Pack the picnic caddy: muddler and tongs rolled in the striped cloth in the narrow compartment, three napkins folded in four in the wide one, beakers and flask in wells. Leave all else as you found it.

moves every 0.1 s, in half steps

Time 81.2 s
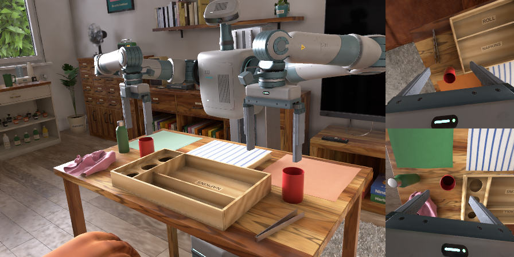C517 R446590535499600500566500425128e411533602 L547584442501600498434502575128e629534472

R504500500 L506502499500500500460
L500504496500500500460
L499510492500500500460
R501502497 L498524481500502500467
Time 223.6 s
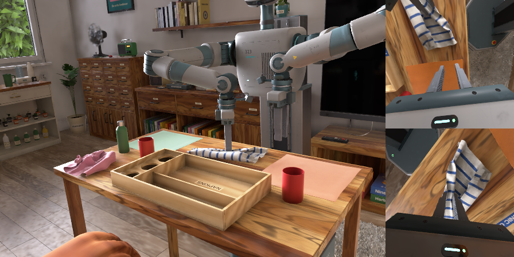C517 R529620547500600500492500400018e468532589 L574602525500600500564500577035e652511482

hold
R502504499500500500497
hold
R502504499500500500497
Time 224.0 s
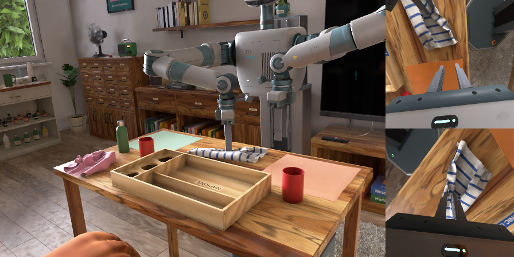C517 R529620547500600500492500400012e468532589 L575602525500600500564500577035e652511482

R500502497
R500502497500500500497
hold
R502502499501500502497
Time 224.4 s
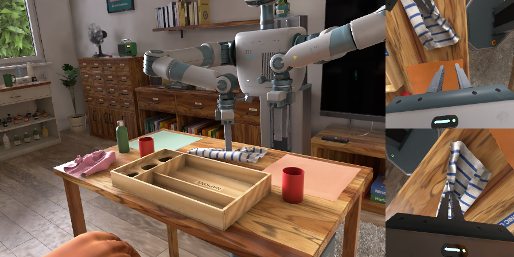C517 R529620547500600500492500400002e468532589 L575602525500600500564500577035e652511482

hold
hold
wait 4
R500504500
hold
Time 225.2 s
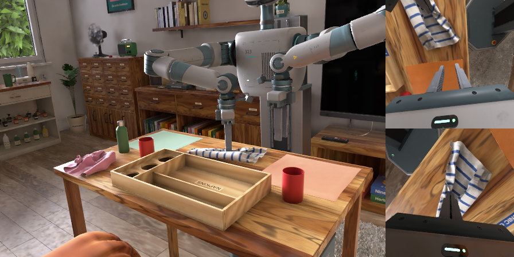C517 R529620547500600500492500400002e468532589 L575602525500600500564500577035e652511482

hold
R502502499500502500497
R503500500
R503492503500506500500
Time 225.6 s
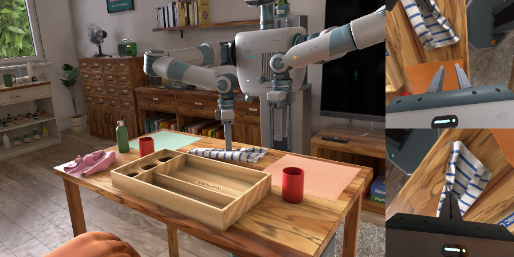C517 R529620548500600500491500400002e468532589 L575602525500600500564500577035e652511482

R502484509500508500504
R503476513500512500500
R504472517500516500500
R505470522500520500500
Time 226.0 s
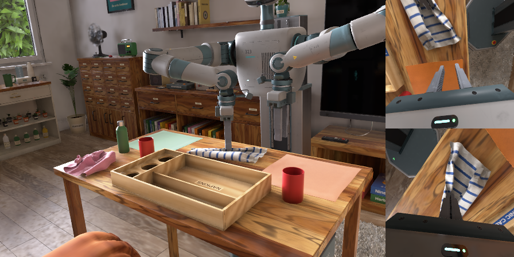C517 R529617550500600500486500401002e467530590 L574602525500600500564500577035e652511482

R508472525500522500500
R508476528500524500500
R509480532501524502500
R508484535503526500500
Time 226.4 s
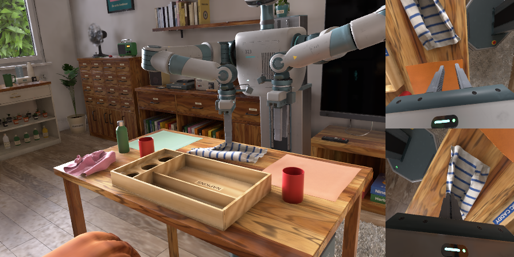C517 R530612554500600499473499404002e466527591 L575602525500600500564500577035e652511482

R510486536503526500500
R511492538502526499500
R511496535500524500500
R511502532500522500500e454496560
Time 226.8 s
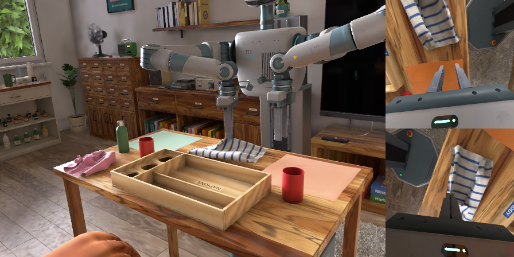C517 R532610561500600500459500409002e465526593 L574602525500600500564500577035e652511482

R509506526500518500500
R507508518500514500500
R505506512
hold
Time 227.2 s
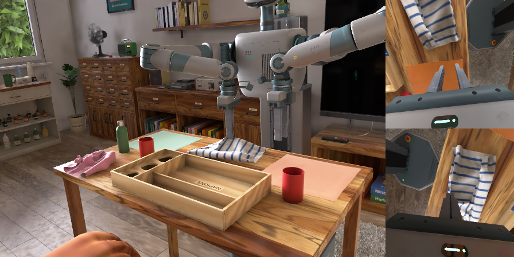C517 R533611564500600499451500413002e464526593 L575602525500600500564500577035e653512482

hold
hold
R502504499
R502506499
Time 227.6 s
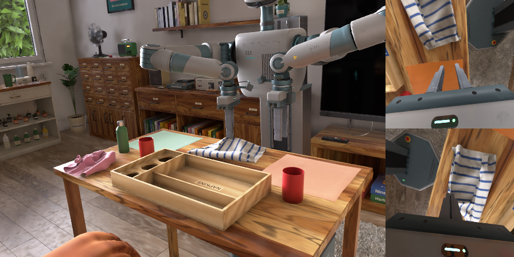C517 R533611565500600500451500413002e464526593 L575602525500600500564500577035e653512482

R503512500
R503518500
R503526500
R502530499
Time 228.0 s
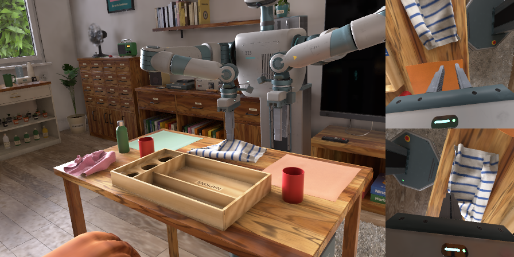C517 R533614565500600500451500413002e464528593 L575602525500600500564500577035e653512482

R499532493
R495530488
R494524484
R493520485
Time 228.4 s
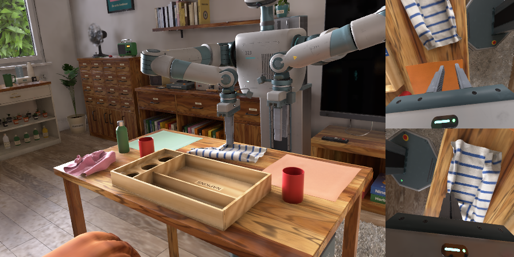C517 R532618563500600500451500413002e464531593 L574602525500600500564500577035e653512482

R495514488
R498510491
hold
hold
R500502497
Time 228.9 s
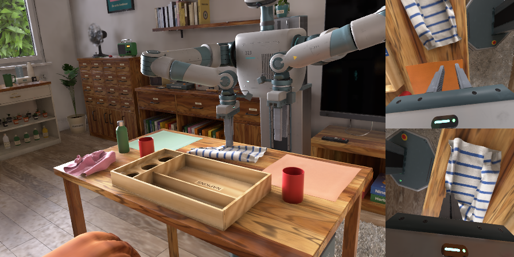C517 R532619562500600500451500413002e464532593 L575602525500600500564500577035e653512482

hold
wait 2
R502502499500500500520
hold
hold
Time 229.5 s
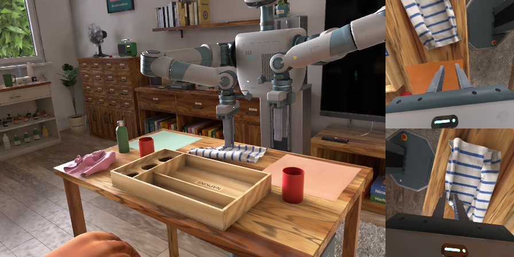C517 R532619562500600499451500413022e464532593 L575602525500600500564500577035e653512482

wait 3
R500500497501502502500 L500502497
R500496497 L497502500
R499484498500504500500 L494502505
R496474501500506500500 L488502510
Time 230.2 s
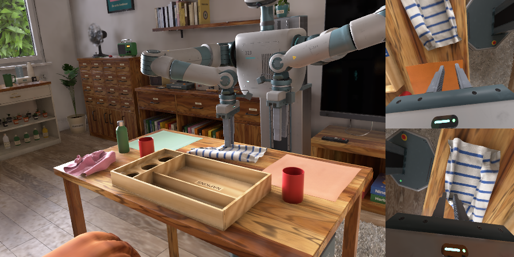C517 R532618562500600500450500413022e464532593 L574602525500600500564500577035e652512482

R487466506500508500500 L481502518
R476462509500510500500 L475502523
R463462515500510500500 L475502529
R454464520500510500500 L474502532
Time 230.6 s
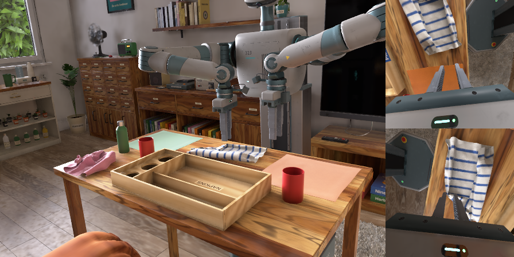C517 R528612564500600499446499416022e461527597 L570602529500600500564500577035e645511481

R450468524501510502500e425468615 L473502533
R447470524501510502500 L473502533e361468512
R447470524503510500500 L474502532
R448470522500512500500 L476502531
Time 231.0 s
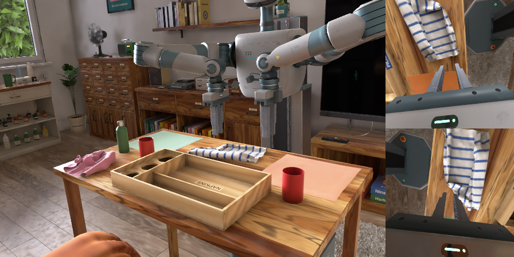C517 R519606568500600500441500419022e455522606 L565602535500600500564500577035e636509481

R453476521500510500500 L479504528
R462480516500508500500 L482504523
R472486510 L489502515
R484492506501504502500 L495502507
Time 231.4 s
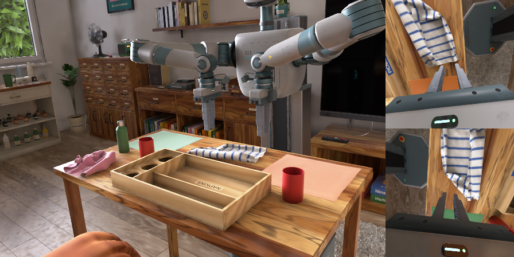C517 R512603571500600499437500422022e451519614 L562602540500600500564500577035e628509482

L498502501
hold
hold
hold
R502502499500498500508
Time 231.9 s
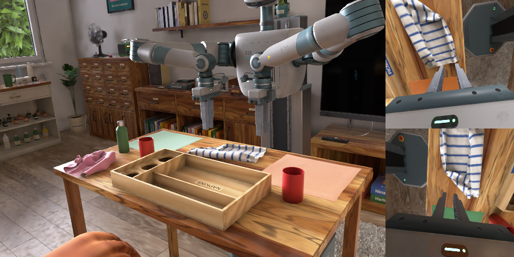C517 R511602572500600500436500423022e451519615 L561602541500600500564500577035e628509482

R502502496500494500500
R502504493500486500500
R504506489500478500500
R504508486500468500500
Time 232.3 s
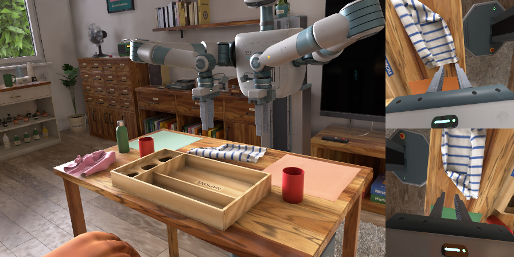C517 R511602571500600500441499419030e451519614 L561602541500600500564500577035e627509482

R504510483500460500500
R503510482500456500500
R503510479500454500500
R503510479500454500500
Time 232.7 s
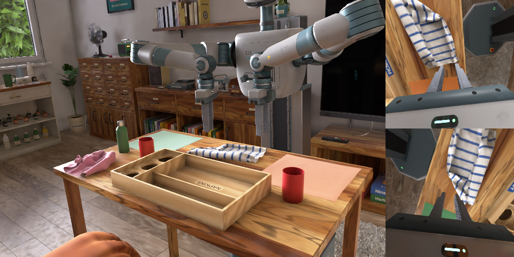C517 R511604569500600500462500408030e451521613 L561602541500600500564500577035e628509482

R505510481500452500500
R505510481500452500500e474510550
R505510481500452500500e474510550
R505512481500454500500e473508552
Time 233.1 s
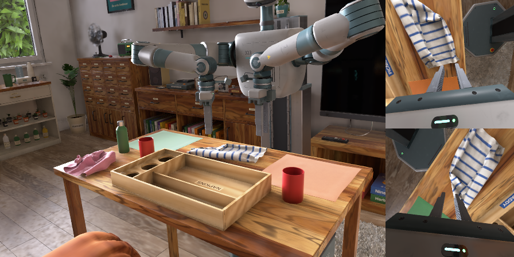C517 R512605565500600500488500401030e452522611 L561602541500600500564500577035e627509482

R505512481500454500500
R503510479500454500500
R503510479500452500500
R505510481500452500500
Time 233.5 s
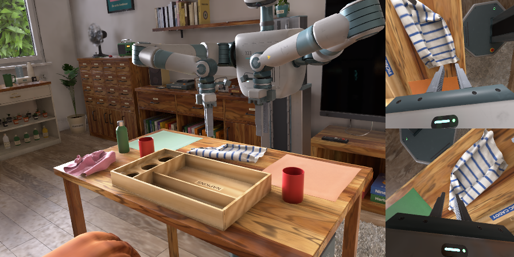C517 R512607562500600500515500401030e453523609 L561602541500600500564500577035e628509482

R505510481500454500500
R505510481500454500500
R505510481500454500500
R503512482500452500500
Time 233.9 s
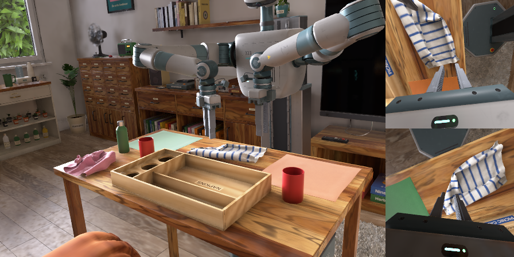C517 R512608560500600500541500409030e455524607 L561602541500600500564500577035e628509482

R502512480500452500500
R505512481500454500500e472506547
R505512481500454500500
R503516482500458503500
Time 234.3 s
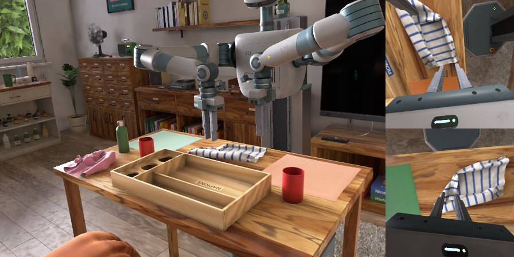C517 R513610557501600500563500423030e456525605 L561602541500600500564500577035e628509482

R503522485500464503500
R502530490500474500500
R504534492500484500500
R502528496500492500500
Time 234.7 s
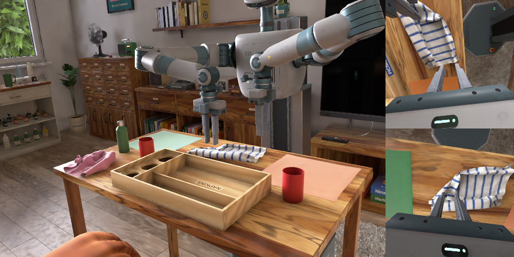C517 R513614555500600500576500435030e457528603 L561602541500600500564500577035e628509482

R502520496
hold
hold
R502504499
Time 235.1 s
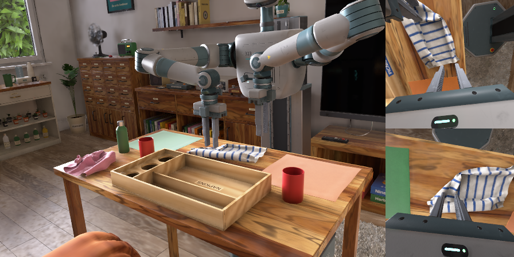C517 R513616554500600500577500436030e457529603 L561602541500600500564500577035e628509482

hold
hold
R502504499500500500497
R503508497
R505516496
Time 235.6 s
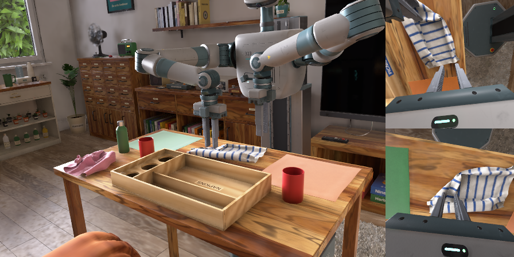C517 R513617554500600500577500436027e457530603 L561602541500600500564500577035e628509482

R506522498
R506520498
R504516499
hold
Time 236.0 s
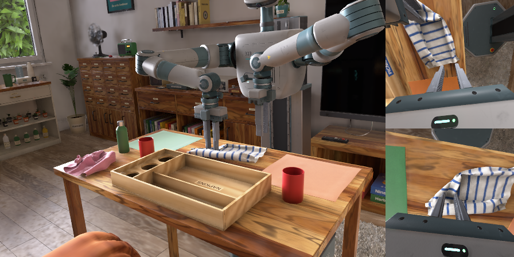C517 R514620554500600500577500436027e457532602 L561602541500600500564500577035e628509482

hold
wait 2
R502504499
R502506499
hold
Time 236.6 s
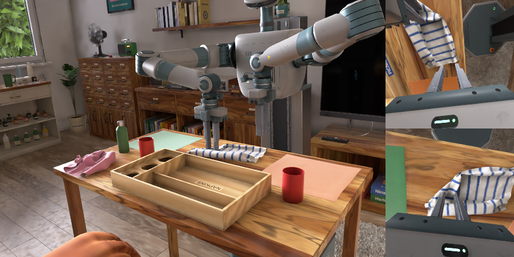C517 R514620554500600500577500436027e457532602 L561602541500600500564500577035e628509482

R502506499
R502506499
hold
hold
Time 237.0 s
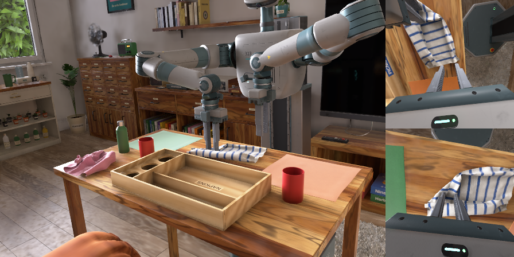C517 R514621554500600500577500436027e457533602 L561602541500600500564500577035e628509482

hold
hold
R503504497
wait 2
R502504499
hold
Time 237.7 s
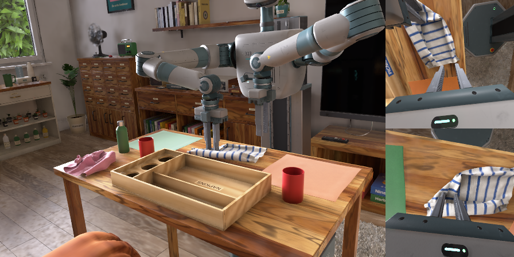C517 R514621554500600500577500436027e457533602 L561602541500600500564500577035e628509482

hold
hold
hold
R502502499500500500497
hold
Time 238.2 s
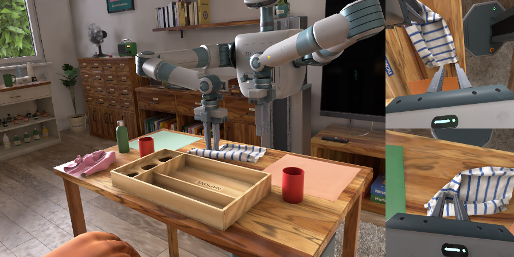C517 R514621554500600500577500436024e457533602 L561602541500600500564500577035e628509482

R502502499500500500497
hold
R502502499500500500497
hold
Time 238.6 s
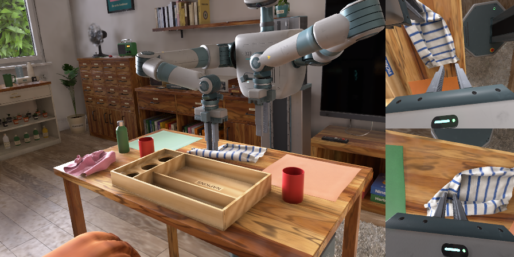C517 R514621554500600500577500436018e457533602 L561602541500600500564500577035e628509482

R502502499500500500497
hold
R502502499501500502497
hold
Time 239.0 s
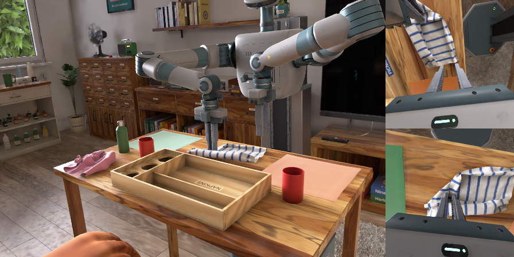C517 R514621554500600499577500436012e457533602 L561602541500600500564500577035e628509482

R502502499500500500497
hold
R502502499500500500497
hold
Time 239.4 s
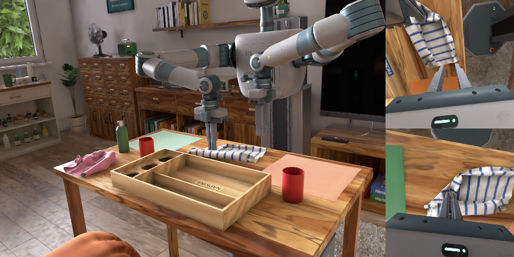C517 R514621554500600499577499436003e457533602 L561602541500600500564500577035e628509482

hold
hold
R502502499502502499497
R500500500
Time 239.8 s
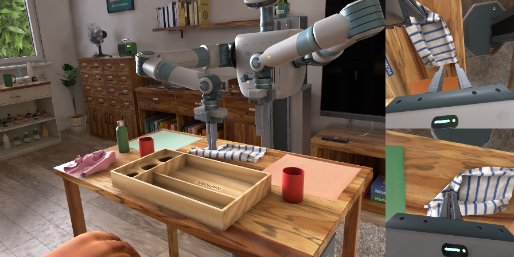C517 R514621554500600500577500436002e457533602 L561602541500600500564500577035e628509482

R500494503500508500500
R500486506500512500504
R499478508500518500500
R501470510500522500500
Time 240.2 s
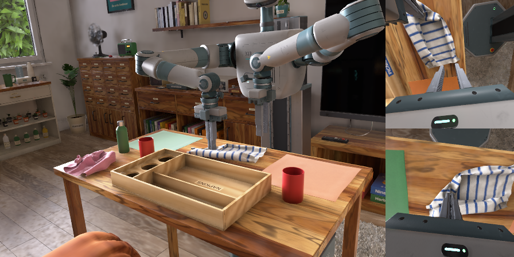C517 R513619555500600500573500432002e456532603 L561602541500600500564500577035e628509482

R499466511501524502500
R499466511501524502500
R499470511501522502500
R501476510500520500500
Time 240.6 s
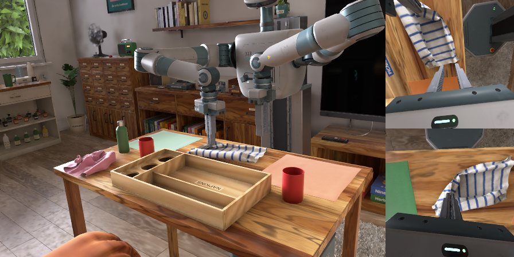C517 R513613557500600500563500422002e456528604 L561602541500600500564500577035e628509482

R501482507500514500500
R500490503502508499500e463490562
R500496500502504499500
R502500499
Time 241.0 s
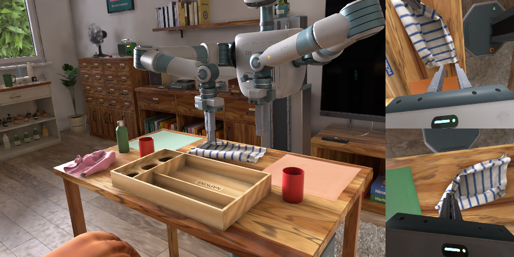C517 R513611558500600500558500419002e455526605 L561602541500600500564500577035e628509482

hold
hold
hold
R502500499498502501500
R501498502500506500500
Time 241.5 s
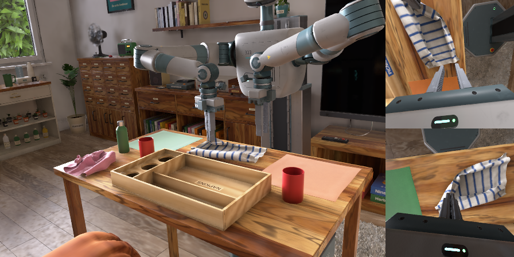C517 R513611558500600500557500418002e455526605 L561602541500600500564500577035e627509482

R502494509500512500500
R503492513500520500500
R504486520500530500500
R503484526501538502500
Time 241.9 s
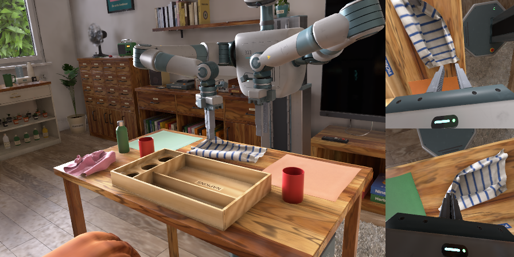C517 R513609561500600500547499412002e454525607 L561602541500600500564500577035e627509482

R504480530501542502500
R504482533501544502500
R504484533502546499500
R504488533502546499500
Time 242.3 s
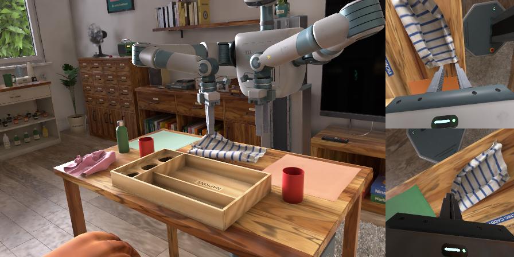C517 R513606567500600500523500403002e453523609 L561602541500600500564500577035e627509482

R507494533502546499500e455496587
R508502535500546500500
R510506534500546500500
R510508534501546502500
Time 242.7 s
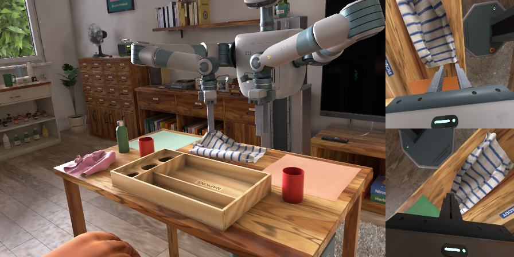C517 R514605572500600499497499400002e452522612 L561602541500600500564500577035e628509482

R510510534503544500500
R510512534503544500500
R510516534502542499500
R510520531500540500500
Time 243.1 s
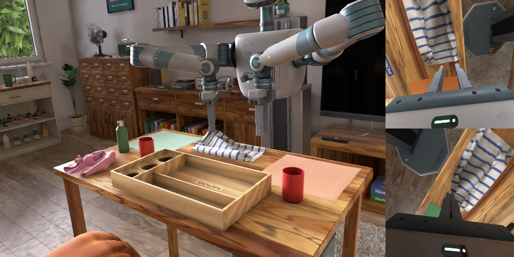C517 R516607578500600500473500404002e451523614 L561602541500600500564500577035e628509482

R509526529500536500500
R509528526500532500500
R508526522500528500500
R508524519500522500500
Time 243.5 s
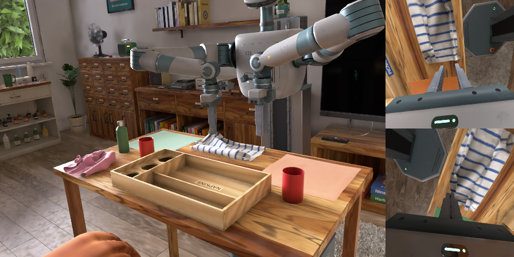C517 R517611583500600500456500410002e450527615 L561602541500600500564500577035e628509482

R506518513500516500500
Re466506575
R504506502
R504504499501502502500
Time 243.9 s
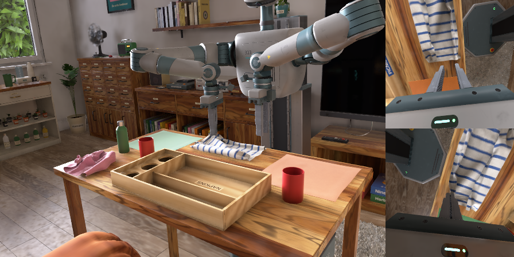C517 R517613584500600500451500413002e449528615 L561602541500600500564500577035e628508482

hold
R502502499
hold
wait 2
R502504499
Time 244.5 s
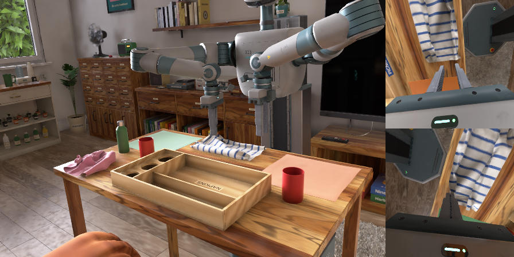C517 R517613584500600500450500413002e450528615 L561602541500600500564500577035e627508482

R502506499500502500500
R503512500500504500500
R504516499500508500500
R504524499500510500500
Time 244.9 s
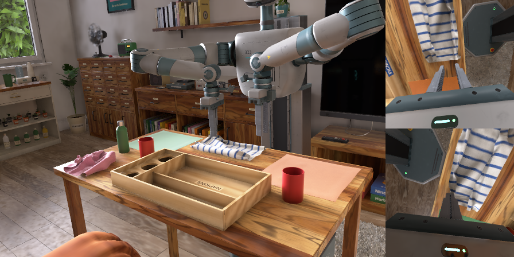C517 R517615584500600500448500414002e449530615 L561602541500600500564500577035e627508482

R504528499500512500500
R503528500500512500500
R503526500500510500500
R502518499500508500500
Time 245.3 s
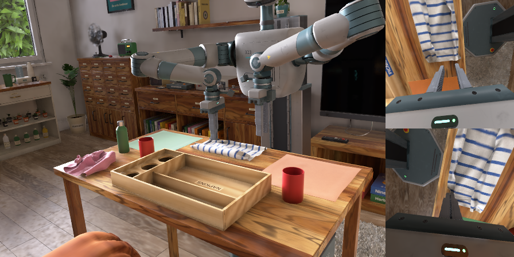C517 R517619584500600500443500418002e449534615 L561602541500600500564500577035e627508482

R502512499
hold
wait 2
R504504499500500500523
hold
